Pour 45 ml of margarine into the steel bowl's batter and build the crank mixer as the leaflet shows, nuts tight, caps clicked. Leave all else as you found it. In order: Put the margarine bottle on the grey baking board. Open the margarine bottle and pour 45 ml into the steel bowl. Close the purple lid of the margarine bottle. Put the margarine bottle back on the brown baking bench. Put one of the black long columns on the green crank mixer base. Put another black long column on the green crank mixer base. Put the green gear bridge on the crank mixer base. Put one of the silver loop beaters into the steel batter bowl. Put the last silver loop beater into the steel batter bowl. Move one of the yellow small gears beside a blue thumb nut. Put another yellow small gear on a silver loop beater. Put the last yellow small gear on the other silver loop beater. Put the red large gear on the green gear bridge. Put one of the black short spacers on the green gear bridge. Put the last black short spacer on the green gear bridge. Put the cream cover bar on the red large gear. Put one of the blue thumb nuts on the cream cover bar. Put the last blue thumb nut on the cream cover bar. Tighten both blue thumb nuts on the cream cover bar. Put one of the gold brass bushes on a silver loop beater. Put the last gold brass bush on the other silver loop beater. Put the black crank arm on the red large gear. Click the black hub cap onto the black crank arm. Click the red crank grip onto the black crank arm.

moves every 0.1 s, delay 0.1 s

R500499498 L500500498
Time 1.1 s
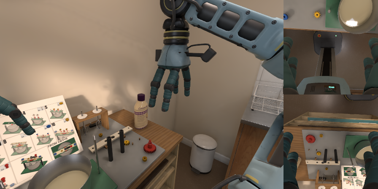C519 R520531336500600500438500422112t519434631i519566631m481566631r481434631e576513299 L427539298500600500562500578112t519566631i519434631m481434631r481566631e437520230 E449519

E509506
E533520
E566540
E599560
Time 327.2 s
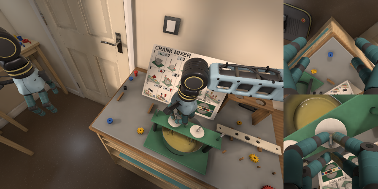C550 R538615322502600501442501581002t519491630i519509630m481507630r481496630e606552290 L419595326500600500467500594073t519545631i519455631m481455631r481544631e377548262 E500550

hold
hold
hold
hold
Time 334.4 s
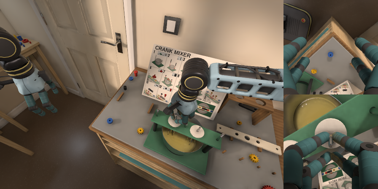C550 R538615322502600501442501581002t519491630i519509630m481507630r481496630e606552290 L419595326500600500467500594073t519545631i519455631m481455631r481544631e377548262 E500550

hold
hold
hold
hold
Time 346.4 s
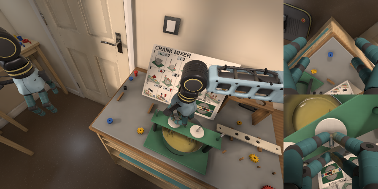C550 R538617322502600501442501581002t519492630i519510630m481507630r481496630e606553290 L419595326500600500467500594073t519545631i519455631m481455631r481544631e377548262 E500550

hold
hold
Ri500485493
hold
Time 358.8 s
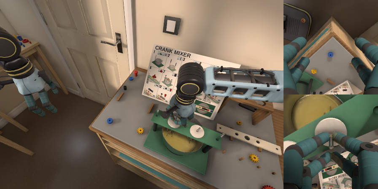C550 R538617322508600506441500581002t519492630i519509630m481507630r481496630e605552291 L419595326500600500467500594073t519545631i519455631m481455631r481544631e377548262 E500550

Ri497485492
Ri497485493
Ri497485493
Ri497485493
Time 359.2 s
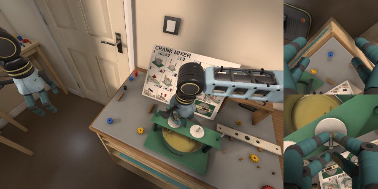C550 R538617322508600506441500581002t519492630i519509630m481507630r481496630e604552291 L419595326500600500467500594073t519545631i519455631m481455631r481544631e377548262 E500550

Ri497485492
Ri497485492
Ri497485492
Ri497485493
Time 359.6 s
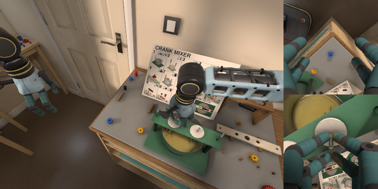C550 R538617322508600506441500581002t519492630i519509630m481507630r481496630e604552291 L419595326500600500467500594073t519545631i519455631m481455631r481544631e377548262 E500550

Ri497485493
Ri497485493
Ri497485493
Ri497485493
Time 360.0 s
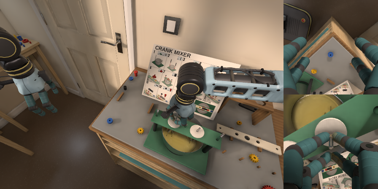C550 R538617322508600506441500581002t519492630i519509630m481507630r481496630e604552291 L419595326500600500467500594073t519545631i519455631m481455631r481544631e377548262 E500550

Ri497485492
Ri497485492
Ri497485493
Ri497485493
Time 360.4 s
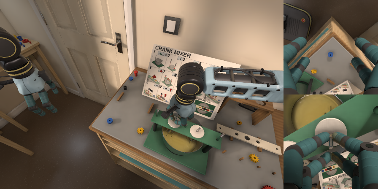C550 R538617322508600506441500581002t519492630i519509630m481507630r481496630e604552291 L419595326500600500467500594073t519545631i519455631m481455631r481544631e377548262 E500550

Ri497485493
Rt500508497i497485493
Ri497485493
Ri497485492
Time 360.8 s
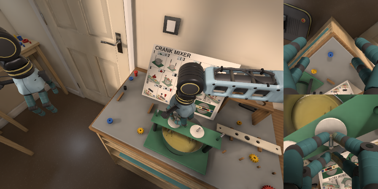C550 R538617322508600506441500581002t519492630i519509630m481507630r481496630e604552291 L419595326500600500467500594073t519545631i519455631m481455631r481544631e377548262 E500550

Ri497485492
Ri497485492
Ri497485493
Ri497485493
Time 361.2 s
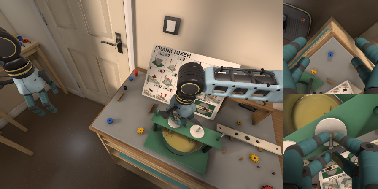C550 R538617322508600506441500581002t519492630i519509630m481507630r481496630e604552291 L419595326500600500467500594073t519545631i519455631m481455631r481544631e377548262 E500550

Ri497485493
Ri497485493
Ri497485492
Ri497485492
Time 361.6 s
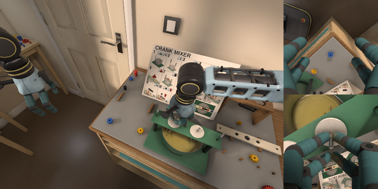C550 R538617322508600506441500581002t519492630i519510630m481507630r481496630e604552291 L419595326500600500467500594073t519545631i519455631m481455631r481544631e377548262 E500550

Ri497485493
Ri497485493
Ri497485493
Ri497485493
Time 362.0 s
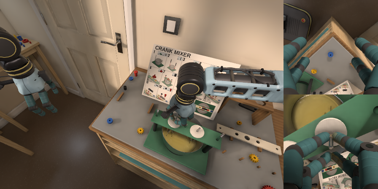C550 R538617322508600506441500581002t519492630i519509630m481507630r481496630e604552291 L419595326500600500467500594073t519545631i519455631m481455631r481544631e377548262 E500550

Ri497485492
Ri497485492
Ri496485493
Ri496485493
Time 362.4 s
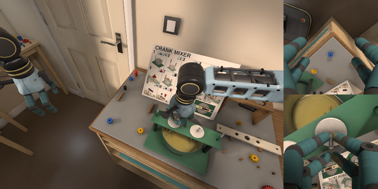C550 R538617322508600506441500581002t519492630i519509630m481507630r481496630e604552291 L419595326500600500467500594073t519545631i519455631m481455631r481544631e377548262 E500550

Ri496485493
Ri496485493
Ri496485493
Ri496485492
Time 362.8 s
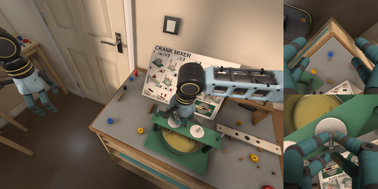C550 R538617322508600506441500581002t519492630i519510630m481507630r481496630e604552291 L419595326500600500467500594073t519545631i519455631m481455631r481544631e377548262 E500550

Ri496485492
Ri496485493
Ri496485493
Ri496485493
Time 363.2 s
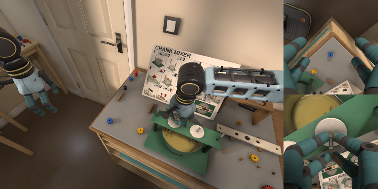C550 R538617322508600506441500581002t519492630i519509630m481507630r481496630e604552291 L419595326500600500467500594073t519545631i519455631m481455631r481544631e377548262 E500550

Ri496485493
Ri496485493
Ri496485492
Ri496485492
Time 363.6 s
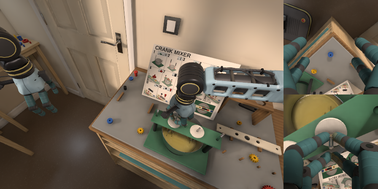C550 R538617322508600506441500581002t519492630i519510630m481507630r481496630e604552291 L419595326500600500467500594073t519545631i519455631m481455631r481544631e377548262 E500550

Ri496485493
Ri496485493
Ri496485493
Ri496485493
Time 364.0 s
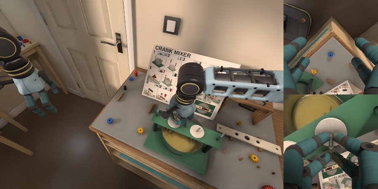C550 R538617322508600506441500581002t519492630i519510630m481507630r481496630e604552291 L419595326500600500467500594073t519545631i519455631m481455631r481544631e377548262 E500550

Ri496485493
Ri496485493
Ri496485492
Ri496485492
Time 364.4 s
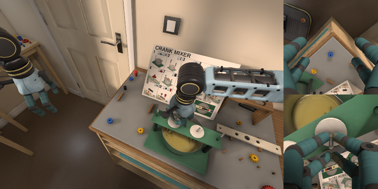C550 R538617322508600506441500581002t519492630i519510630m481507630r481496630e604552291 L419595326500600500467500594073t519545631i519455631m481455631r481544631e377548262 E500550

Ri496485493
Ri496485493
Ri496485493
Ri496485493
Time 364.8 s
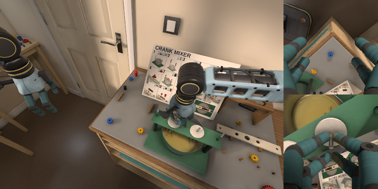C550 R538617322508600506441500581002t519492630i519510630m481507630r481496630e604552291 L419595326500600500467500594073t519545631i519455631m481455631r481544631e377548262 E500550

Ri496485493
Ri496485493
Ri496485492
R500500499501500500500i496485492
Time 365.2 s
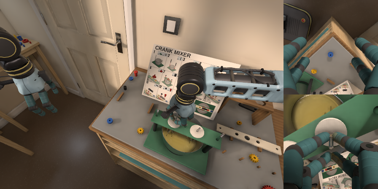C550 R538617322508600506441500581002t519492630i519510630m481507630r481496630e604552291 L419595326500600500467500594073t519545631i519455631m481455631r481544631e377548262 E500550

R500498499i496485493
R501498499i496485493
R502498500i496485493
Ri496485493
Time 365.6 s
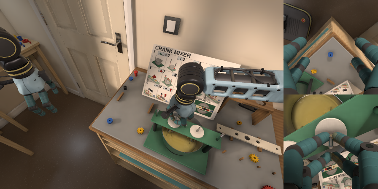C550 R538616322508599506441500581002t519491630i519509630m481507630r481496630e605552291 L419595326500600500467500594073t519545631i519455631m481455631r481544631e377548262 E500550

Ri496485493
R501500499i496485493
R501501499t501509496i496485493
R501503499i496485493
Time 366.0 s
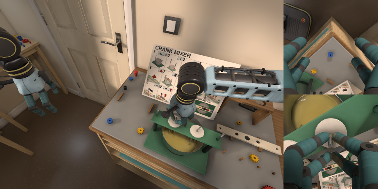C550 R538616322508599506441499581002t519491631i519509630m481507630r481496630e605552291 L419595326500600500467500594073t519545631i519455631m481455631r481544631e377548262 E500550

R501504499i496485493
R501504499t500508496i496485493
R501503499i496486493
R501504499i496486493
